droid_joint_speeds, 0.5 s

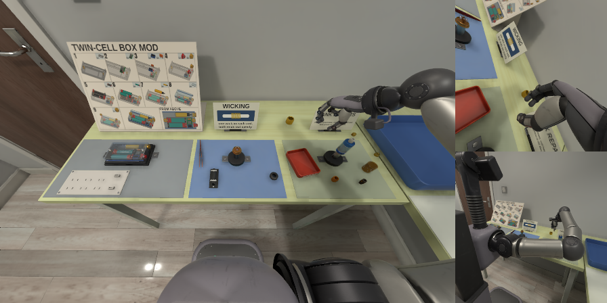R joints 165 81 33 105 -70 -65 -11, 468 -300 124, 5 3 -100, 86 50 6, 24, tips 13 21 104, 20 58 105, 5 57 105, -8 34 55. Torso joints 596. Base. Camera 123 -2 457, 58 1 -82, 1 -100 0

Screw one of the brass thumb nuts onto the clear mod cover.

[0.05, 0.35, -0.01, -0.42, -0.08, -0.28, -0.58, 0.70, 0.000, 0.000, 0.000, 0.000, 0.000, 0.000, 0.000, 0.000, 0.000, 0.000, 0.000, 0.000, 0.000, 0.000, 0.000, 0.000]
